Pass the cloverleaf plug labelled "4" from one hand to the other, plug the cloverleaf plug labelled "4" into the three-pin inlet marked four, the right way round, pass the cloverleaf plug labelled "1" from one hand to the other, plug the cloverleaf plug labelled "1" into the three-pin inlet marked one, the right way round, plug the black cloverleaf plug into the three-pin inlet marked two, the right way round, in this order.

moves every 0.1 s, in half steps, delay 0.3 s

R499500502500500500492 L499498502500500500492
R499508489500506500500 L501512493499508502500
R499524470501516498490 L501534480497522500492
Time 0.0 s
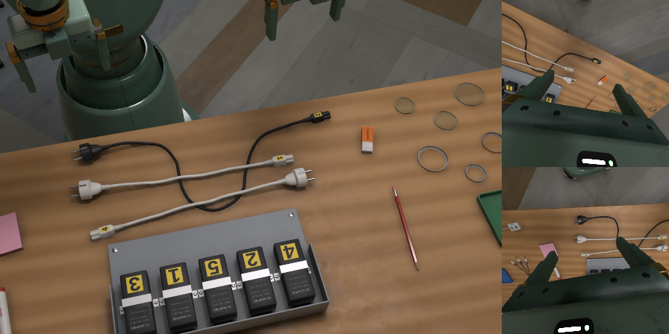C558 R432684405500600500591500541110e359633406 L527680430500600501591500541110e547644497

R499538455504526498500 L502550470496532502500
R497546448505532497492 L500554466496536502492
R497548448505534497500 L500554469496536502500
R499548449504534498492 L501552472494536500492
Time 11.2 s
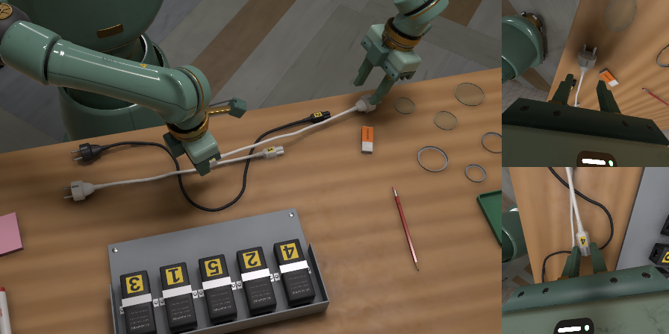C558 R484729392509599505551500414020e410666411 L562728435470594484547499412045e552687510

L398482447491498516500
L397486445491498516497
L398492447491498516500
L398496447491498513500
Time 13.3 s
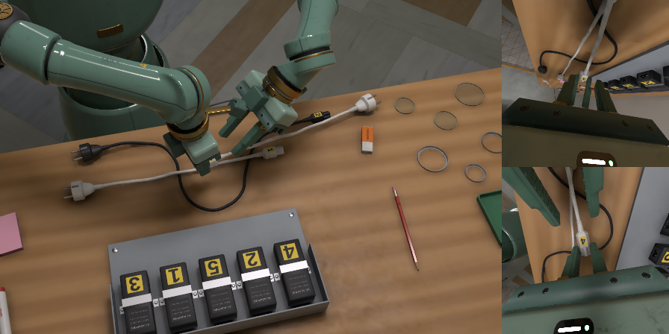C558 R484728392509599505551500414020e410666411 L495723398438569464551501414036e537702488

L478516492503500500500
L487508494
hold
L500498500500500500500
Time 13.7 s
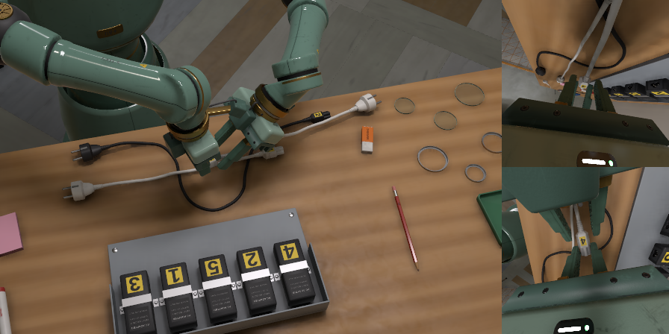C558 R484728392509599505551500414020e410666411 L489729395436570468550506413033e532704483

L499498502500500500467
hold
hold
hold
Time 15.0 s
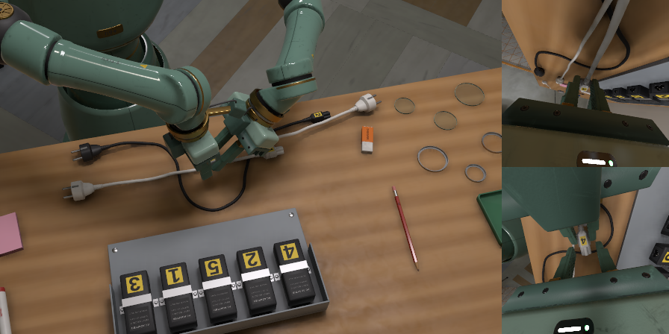C558 R483728391509599506551500414038e410666411 L487730394436570469550507413021e531704482

R433452464 L533486452501480498500
R439452466 L535492453503468497500
R448456471 L532498459501462496500
R459462478 L530498465501462496500
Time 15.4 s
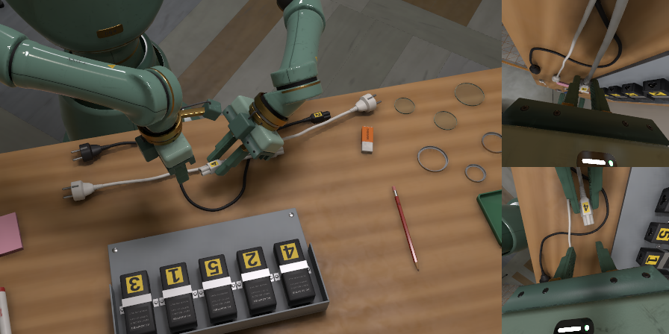C558 R472721385509599505551500414038e398661405 L490729389436570467552507415021e530702478

R476476488 L529500469502462494500
L528502474504462495500
L527504478503462497500
L527504481501462496500
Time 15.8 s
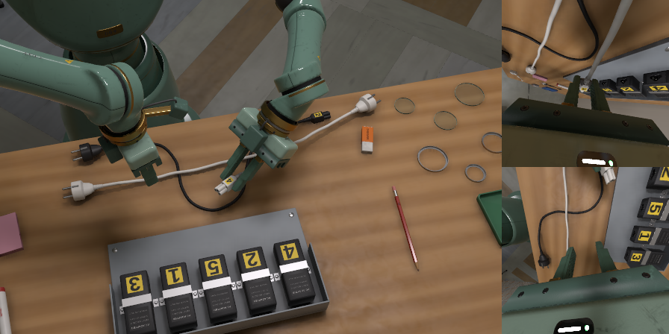C558 R461712378509599505551500414038e388655402 L497728380448572455571507430021e529700477

L524506484501462496500
L526506485503462497500
L529508488503462497500
L529510491503464497500
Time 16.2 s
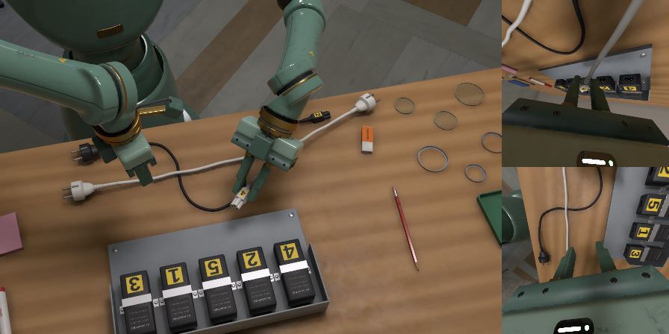C558 R460711378509599506551500414038e388654402 L503729375464575444588506452021e530700477

L531512492504464495500
L532514490504462495500
L533514492502462494500
L534516495501462496500
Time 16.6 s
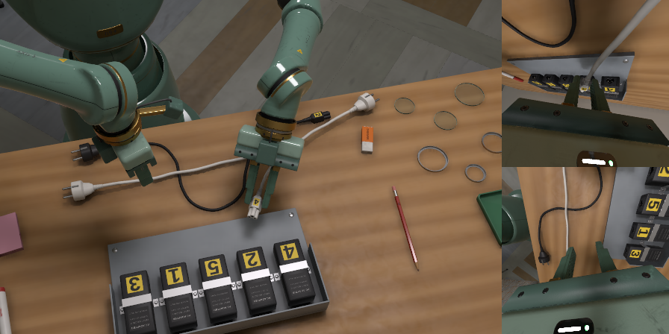C558 R460711378509599506551500414038e388654402 L509731372482576438597505478021e530700477

L534516495503462497500
L531516495503466497500
L520508496501478496500
hold
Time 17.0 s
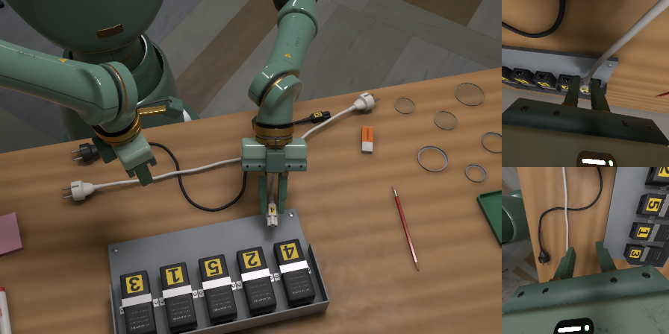C558 R460711378509599506551500414038e388654402 L516735370502578438600502506021e528700475

L502498501
hold
L499500502
L493510496502500501500
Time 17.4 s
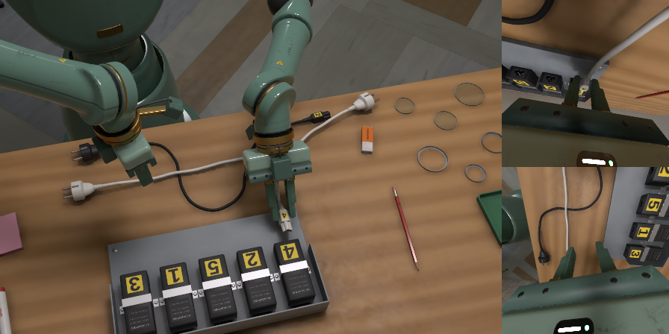C558 R460711378509599506551500414038e388654402 L521737369514579440597499523021e525701473

L489518491502498501500
L492518488
L498512487
L501504490
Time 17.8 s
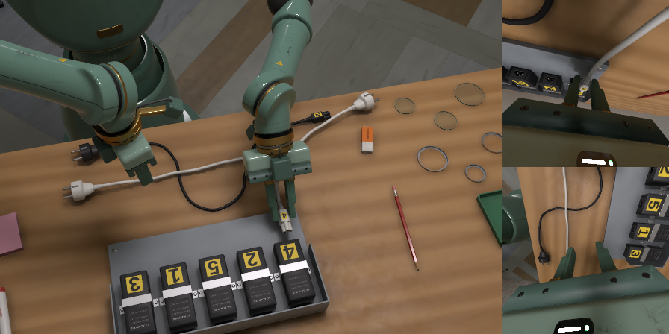C558 R460711378509599506551500414038e388654402 L520738369514579440597500522021e525701473

L500498494
hold
L498498499
hold
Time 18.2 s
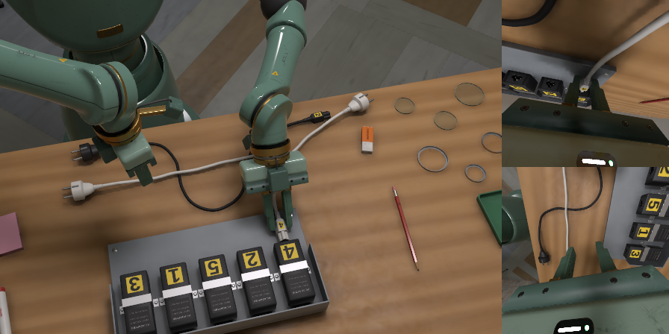C558 R460711378509599506551500414038e388654402 L519741366514579441597500523021e522701470

hold
hold
L503498497
L503498490
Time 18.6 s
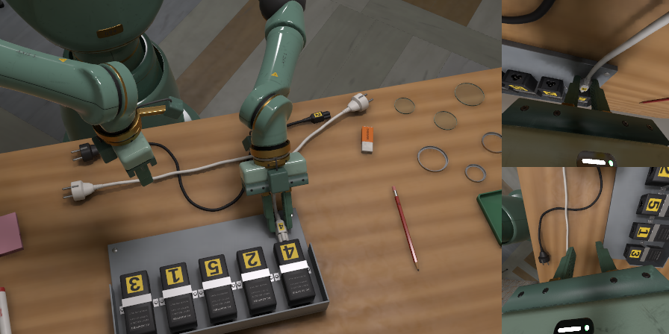C558 R460711378509599506551500414038e388654402 L519741366514579441597500523021e521701470

L503498487
L503498487
L504500483
R499500502 L507500477
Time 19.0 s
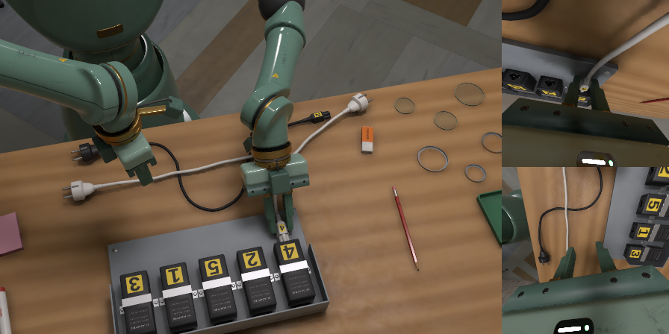C558 R460711378509599506551500414038e388654402 L520741364514579441597500523021e521700469

L507502477
L507502477
L506502481498498499500
hold
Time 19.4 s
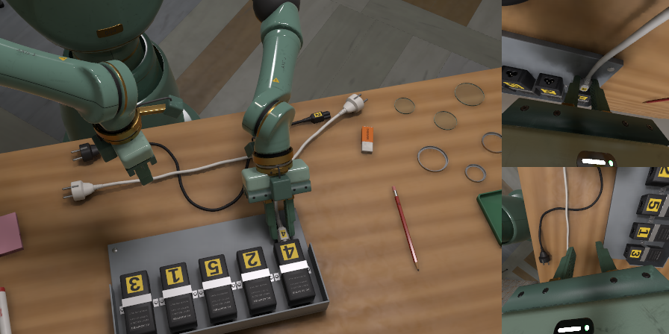C558 R460711378509599505551500414038e388654402 L520741362514580441597500523021e518698466

R503502497 L504500495
L502496504
L499496504e515500510
R499496502
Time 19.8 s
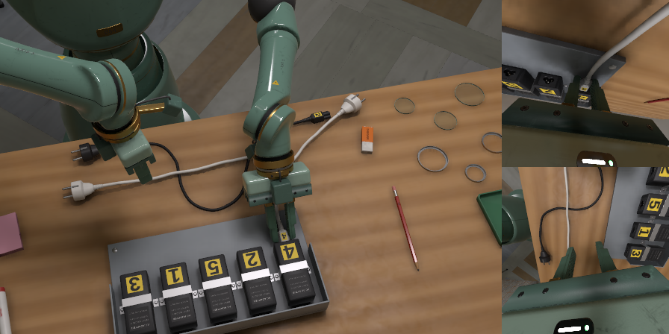C558 R460711378509599505551500414038e388654402 L520741361514581442597500523021e516697464

hold
L499496502
hold
hold
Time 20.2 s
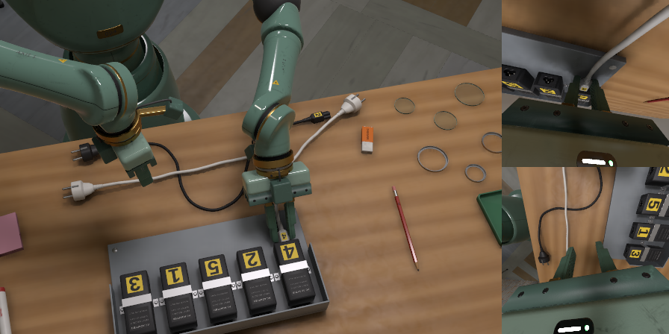C558 R460711377509599506551500414038e388654402 L520741361514580441597500523021e518697465

L499496504500500500518
hold
hold
hold
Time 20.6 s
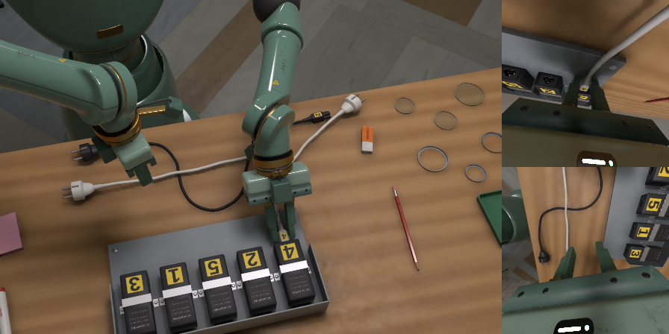C558 R460711378509599506551500414038e388654402 L520741361514580441597500523021e518697465

R500500503 L500496503500502500500
R511500509500502497500 L497482516500506500500
R520500517502504494500 L494466532501510498500
R526502522502506491500 L495460543505520497500
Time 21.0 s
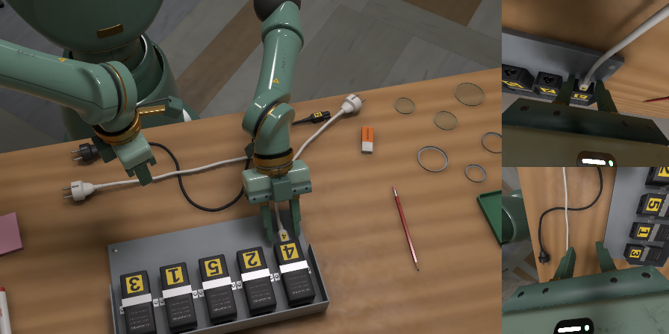C558 R460711378509599506551500414038e388654402 L520741361514580441597500523039e519697466

R529504522502506491500 L495464546510530495500
R533506523503506490500 L496470547511536494500
R536506526505508488500 L498474548510536495500
R538506527503510487500 L501478551510536495500
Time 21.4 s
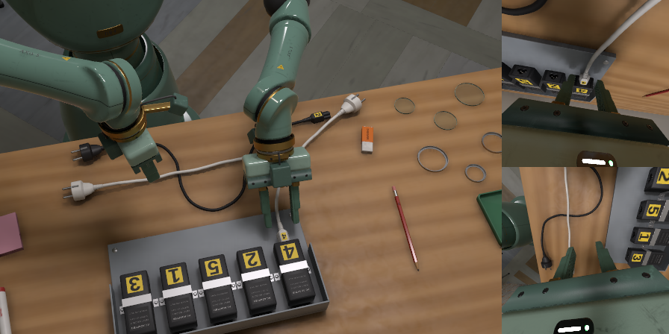C558 R463711380513599506549499413038e388656402 L520735367510580441599498515039e524697470

R539506528505510485500 L503482552510538495500
R541506530505510485500 L504484554512538495500
R539506528505510485500 L505488552512536495500
R536508526505510485500 L505492552510536495500
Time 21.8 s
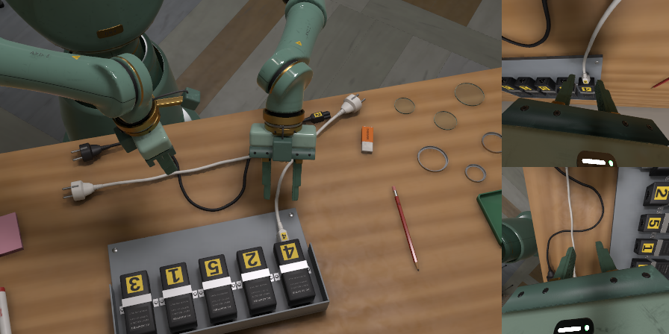C558 R471713385521597508543498410038e390659402 L519730377499584445599494489039e532696477

R536508523504510483500 L507494553510536495500
R534508522504510483500 L508498552510536495500
R533506520505510485500 L508500549511538494500
R531508519505510485500 L506504548512538495500
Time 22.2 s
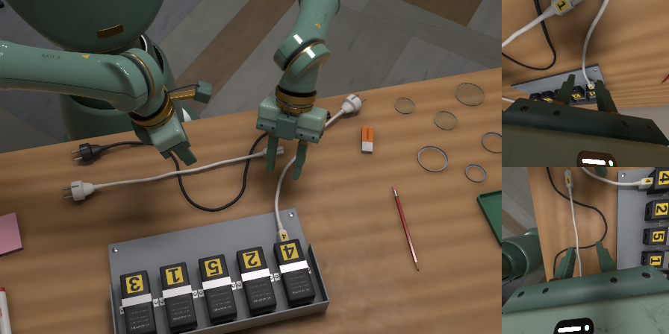C558 R479714391531594509536497407038e391663402 L520727387489588453593492463039e538694483

R530508518505510485500 L508506546511536496500
R527508515505510485500e497534500 L508510543510536495500
R525508514505510485500 L506512539511536494500
R522510511505510485500 L505514534511536494500
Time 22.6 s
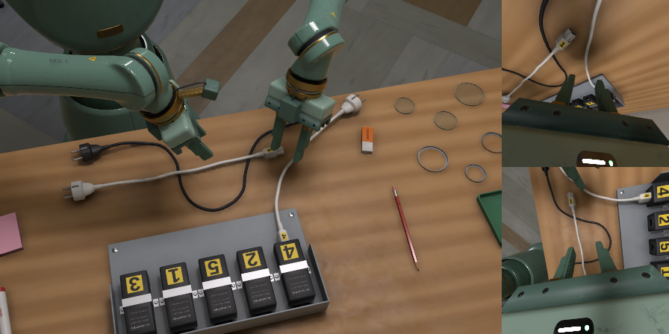C558 R486716394541591510530497405038e392668402 L522727396483591462581491442039e542692488

R522508508505510485500 L505514531510536495500
R521510510506510484500 L503516527510536495500
R519508508504510483500 L502520523510534495500
R517510504505510485500 L498522517511534494500
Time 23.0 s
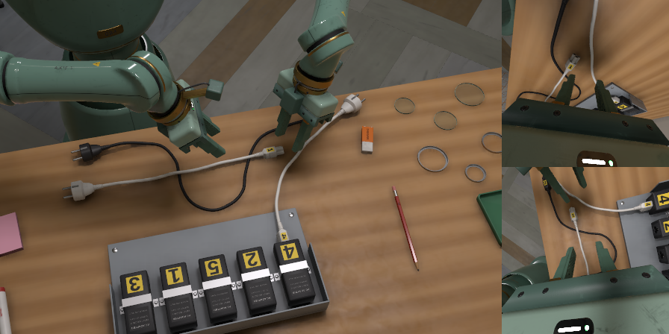C558 R492718398552585509521498402038e392675402 L524730406477594476560494420039e543692490

R516510503503508487500 L495522512510534495500
R510504503502506491500 L498512506505522497500
R502500501501502496500 L499504502
R499498502
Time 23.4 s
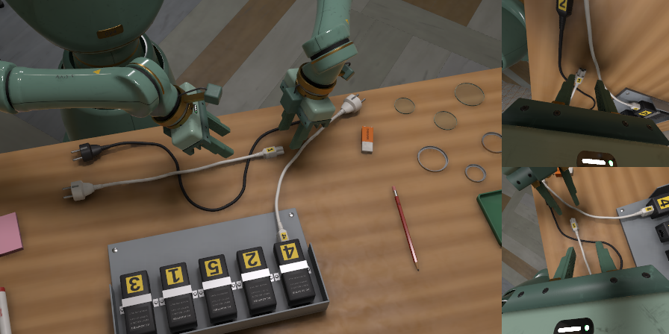C558 R496721399562578508514499401038e390681403 L524734411476596488537498407039e542692489

hold
L499502502
L490512499
L481526497500498500495
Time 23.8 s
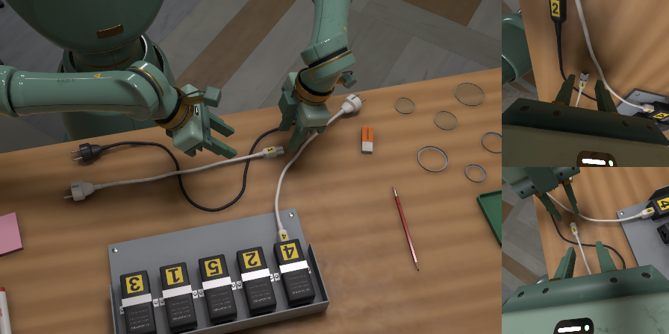C558 R498721399565576507511500401038e390683403 L524736411476597493527500404039e541692487

L481532497
L489532498500498500497
L493528499
L494522500
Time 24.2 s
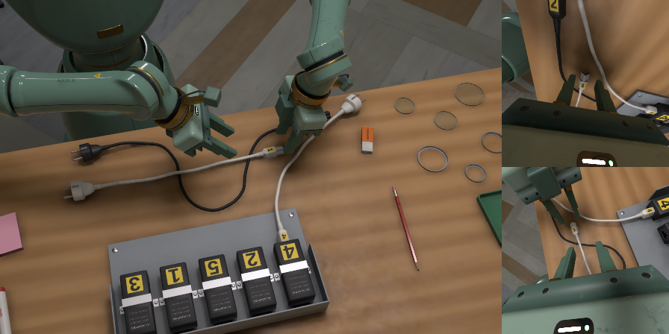C558 R498721399565576507511500401038e390683403 L522739411476597493528500404034e540694486

L496512499
hold
hold
L499500502500500500470
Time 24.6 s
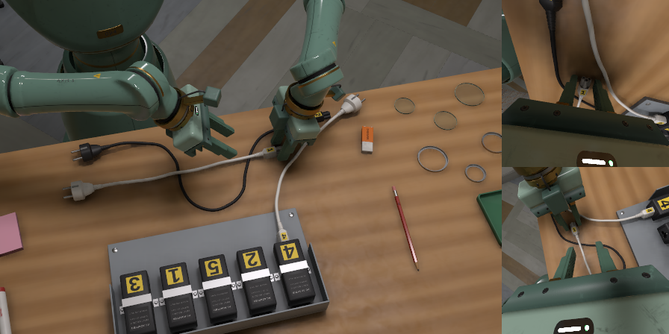C558 R498721399565576507511500401038e390683403 L520745411476597493529500404031e539697486

hold
hold
hold
R500500500 L500498500
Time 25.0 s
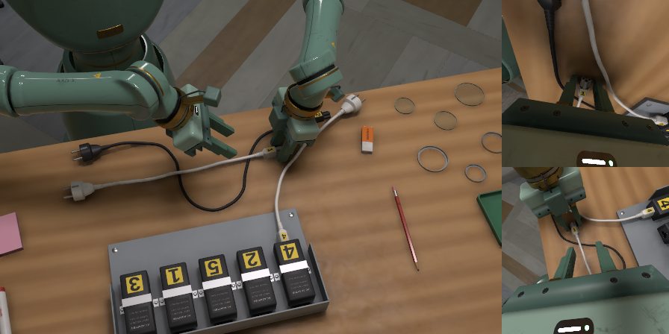C558 R498721399565576507511500401038e390683403 L520745410476597493529500404022e539697486

R504504501 L498486499501504496500
R509510502 L498470496502510491500
R511510502 L495458488502514489500
R511510502 L491454479502514489500
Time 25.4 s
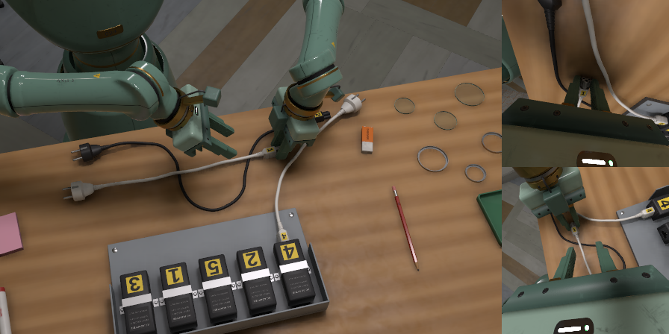C558 R498721399565576507511500401038e390683403 L520745410476597493529500404021e539697486

R510510501 L488460474502514489500
R509510502500498500500 L488468471502512489500
R509508502 L487476473502510491500
R507506501 L488482477502508494500
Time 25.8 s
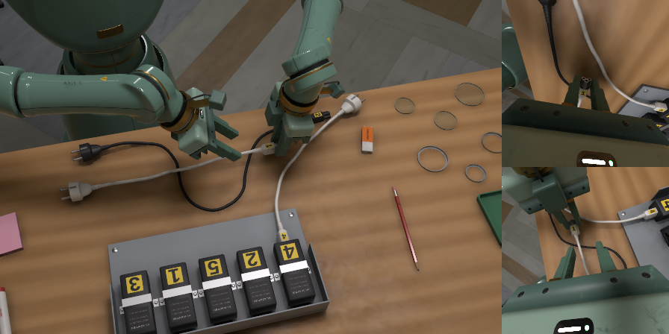C558 R500724399565576508511500401038e392684404 L519738408483598496520500402021e537692481

R503504500 L492488485500504497500
hold
hold
hold
